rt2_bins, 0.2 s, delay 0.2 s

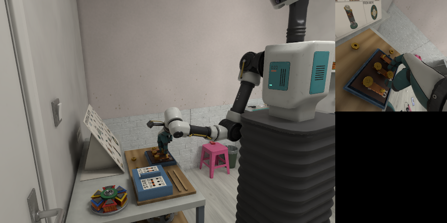R 417 -352 61, 1 0 -100, -12 -99 0, 33, tips 15 23 124, 24 70 125, 6 71 125, -10 40 58, -22 40 54. Base. Camera 832 555 493, -43 -88 -23, -90 44 -3

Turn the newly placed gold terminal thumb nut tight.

0 127 128 128 127 127 210 163 128 128 128 128 128 128 128 128 129 128 128 129 128 128 128 128 128 128
